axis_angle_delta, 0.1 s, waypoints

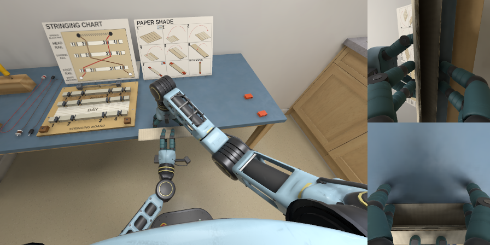R 504 8 873, 3 0 -100, -4 -100 0, 112, tips 19 -66 131, 19 66 131, -19 66 131, -19 -66 131. L 449 12 874, 99 -13 0, 0 0 -100, 35, tips 18 24 131, 19 -28 132, -19 -28 131, -19 24 131. Base. Camera 124 -9 1407, 58 -8 -81, -13 -99 0

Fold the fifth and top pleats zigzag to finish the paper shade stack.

right position: 0.1 -0.1 -0.2; rotation: -0.88 -0.47 -0.05 0.4; thumb: 0.0 0.0 0.0; index: 0.0 0.0 0.0; middle: 0.0 -0.4 0.2; ring: 0.0 0.9 0.2
left position: 0.0 0.0 -0.2; rotation: 0.11 0.99 0.11 0.9; gripper: 3.0; thumb: 0.0 -0.5 0.0; index: 0.0 0.3 0.0; middle: 0.0 0.1 0.0; ring: 0.0 -0.5 0.0
base: 0.0 0.0 0.0
